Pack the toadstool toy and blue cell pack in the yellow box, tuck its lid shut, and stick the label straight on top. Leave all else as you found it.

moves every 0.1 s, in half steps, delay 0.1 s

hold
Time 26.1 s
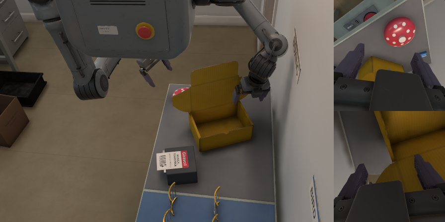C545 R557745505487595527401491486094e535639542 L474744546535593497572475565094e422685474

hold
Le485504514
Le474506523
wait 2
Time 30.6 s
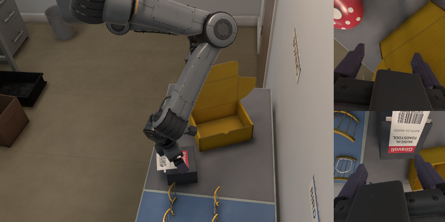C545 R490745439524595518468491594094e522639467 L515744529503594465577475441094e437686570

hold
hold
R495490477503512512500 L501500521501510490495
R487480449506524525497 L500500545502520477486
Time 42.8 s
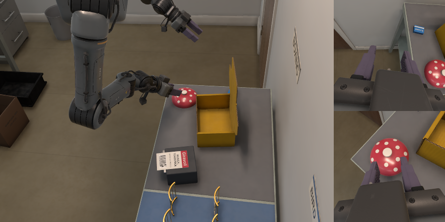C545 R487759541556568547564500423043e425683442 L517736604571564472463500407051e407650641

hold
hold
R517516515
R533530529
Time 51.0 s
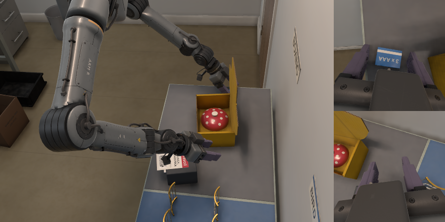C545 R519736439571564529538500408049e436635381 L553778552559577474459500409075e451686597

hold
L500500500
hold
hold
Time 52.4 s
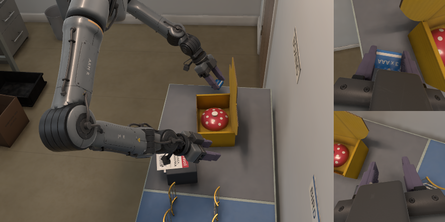C545 R519736439571564529538500408049e436635381 L536765551555577467449501414049e433682610

L417450458500530500500
L428454442500532500500
L446462423500536500500
L466470408500538500500
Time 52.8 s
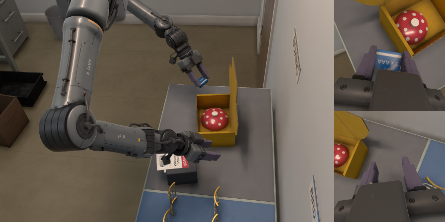C545 R519736439571564529538500408049e436635381 L516753542546577455429500429049e425676619

L488480399498536501500
L506490397498532501500
L520500397500530500500
L530506401500528500500
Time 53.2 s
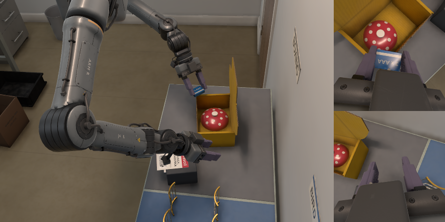C545 R519736439571564529538500408049e436635381 L512748521532577444413500450049e434681612

L537510405500524500500
L542512409500522500500
L542514417500520500500
L541512429500518500500
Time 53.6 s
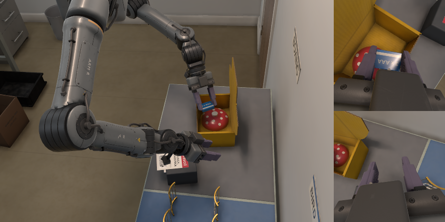C545 R519736439571564529538500408049e436635381 L520750500521577439405500468049e452686597

L531510447501512502500
L520506464500508500500
L509504480500504500500
hold
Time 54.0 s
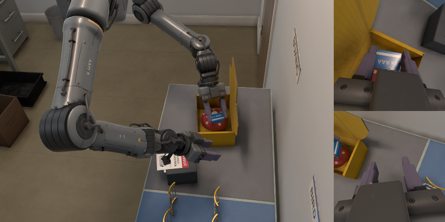C545 R519736439571564529538500408049e436635381 L527752488515577438403500477049e464685585

L501500502500500500500
hold
L501504502
L503526501
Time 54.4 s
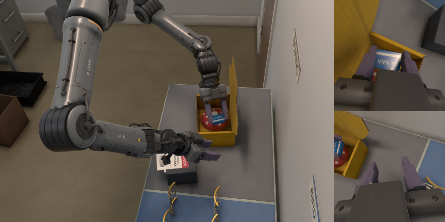C545 R519736439571564529538500408049e436635381 L528753487514577437402500479049e465685584

L503548501
L504564502
L503570501
L503568501
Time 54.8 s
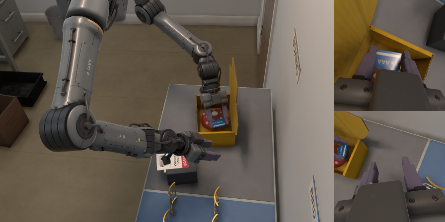C545 R519736439571564529538500408049e436635381 L528762487514577437402500479049e467684582

L503562501
L501548502
L502530499500500500515
L500518500
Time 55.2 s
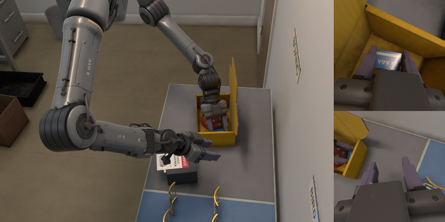C545 R519736439571564529538500408049e436635381 L529775487514576437402500478049e472682575

hold
hold
hold
hold
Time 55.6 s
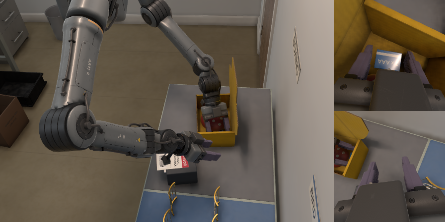C545 R519736439571564529538500408049e436635381 L529778487514576437402500479064e473682573

hold
R517508513497488502500 L499476503
R537514529494474506500 L497448507
R556516543494460509500 L500424514
R562514553492448510500 L497410521
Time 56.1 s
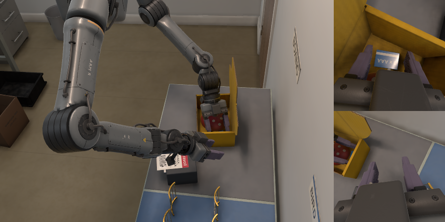C545 R522738442566566534547499412049e438637382 L529772488514577437402500479064e470683577

R561504556492438510500 L485414543
R553494554494432509500 L472428572500502500496
R541486543499430506500 L467442590
R530480526502432503500 L468450596498504501494
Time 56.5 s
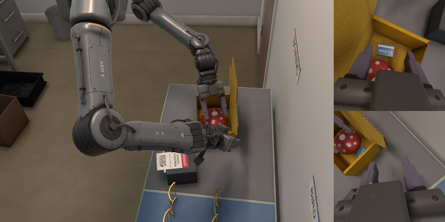C545 R535739454542572555581498441049e452645386 L525754497514577438402500479064e461685593

R522478505503440501500 L472452598496504500500
R516480492504448500500 L479452601496506500493
R508486486506460501500 L488454605496508500500
R506488487506472501500 L501454603496510500496
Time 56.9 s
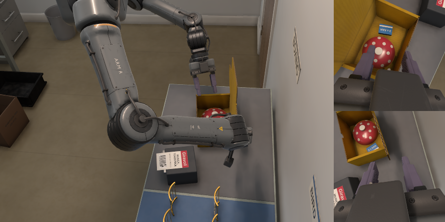C545 R541735456516571568598499478049e469647391 L520744516513576436402500481054e453682612

R501494494503486501500 L521456600496512500500
L541464595496514500500
L564474583494514502500
L583486568493516500500
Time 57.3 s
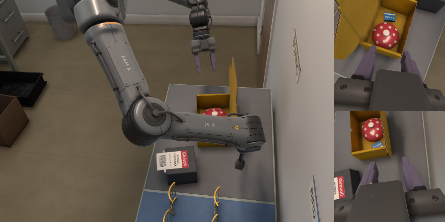C545 R541733455503569572600500495049e476646393 L522734541507574433401500490051e456674627

L588496549493516500500
L581504531494514502500
L561508518496510500500e577474487
L542506511497506499500
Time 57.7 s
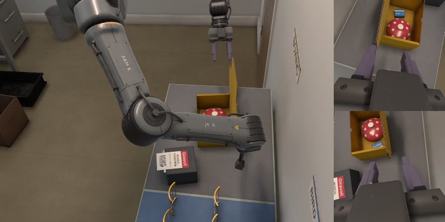C545 R542733455504569572600500495049e476646393 L538732552500571429400500500051e474669626

L523504509
hold
hold
hold
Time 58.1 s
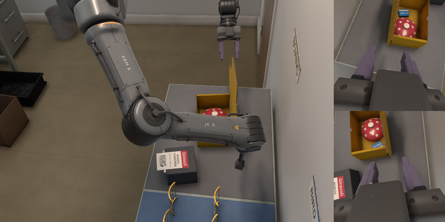C545 R542733454504569572600500495049e476646393 L546733554497569428400500504051e481666625

R501514513500498500493 L498514485500500500491
R502530529 L497530469
R502540541 L497540457
R502540541 L498540459
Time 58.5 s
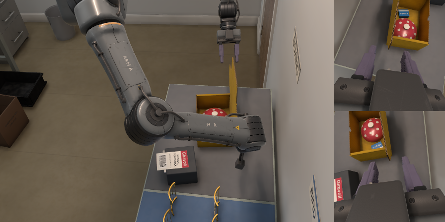C545 R542735457503569572600500496049e477648395 L546735552497569428400500504051e481667623

R503532534 L499534465502500499500
R502524525500500500464 L498524475502500499464
R500514514 L500514486
R500506507 L498506494
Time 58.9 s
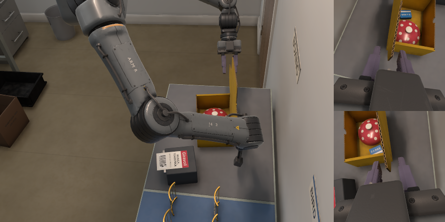C545 R542744465503569572600500496028e479653401 L545744543497569428400500504028e483670617

L499502498
hold
hold
R496502500500508500500 L494502499500492500500
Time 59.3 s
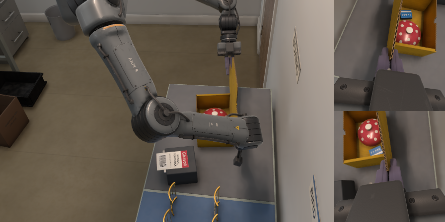C545 R542744466503569572600500496006e480654401 L545744542497570428400500504006e483670616

R491502501500520500500 L490502499500482500500
R481502503500534500500 L481502496500466500500
R474502507500548500500 L475502494500452500500
R468502513500562500500 L466502488500438500500
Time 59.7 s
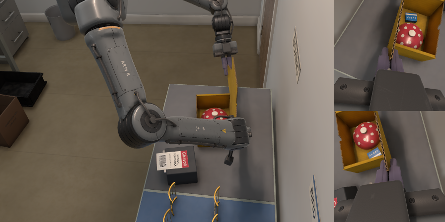C545 R540744466516569570597500477006e471655398 L543744542511570429401501485006e474673619

R467502519500572500500e396502481 L465502482500428500500
R468502528501576497500 L465502475498424497500
R473502532501578494500 L470502472497422495500
R474504533503578493500 L471502469496422493500
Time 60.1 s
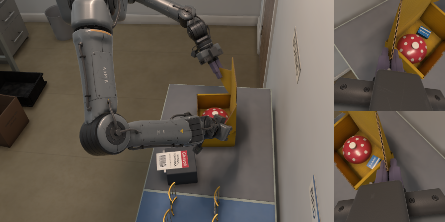C545 R533744470551569552572499431006e450655393 L536745539546569444422501437006e444679619

R476504534504576491500 L474504469496426490500
R481506533502570489500 L477506472495430489500
R485510533504566488500 L481510474495434489500
R487512527505556482500 L482512476495442484500
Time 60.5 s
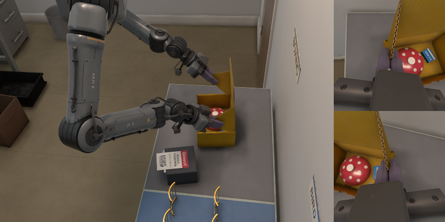C545 R528745476575563519526498403006e430668408 L531745533573563474466501406006e421682598

R487516525505544478500 L483514480495454477500
R487520517502532473500 L484520486495468473500
R489524512500520467500e494524573 L487522491496482467500
R490526506498506463500 L487524499498494463500
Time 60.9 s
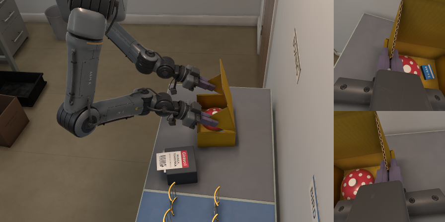C545 R525748480586551498498500400006e421679432 L527748529586551495494500400006e415682577

R491524501496498464500 L490524499498500463500
R494522502495498470500 L493520500500502469500
R497518502497498476500 L496516500499502477514
R499510503499498487500 L498510501500502488500
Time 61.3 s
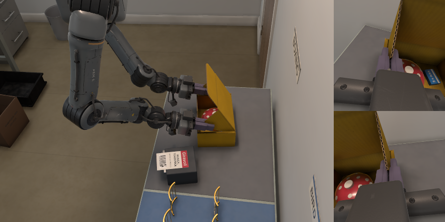C545 R522753480597525496496500400006e422682442 L524753529597524496496501400006e419682573

hold
R503502501 L502500499500500500500
L497498499
L476496503
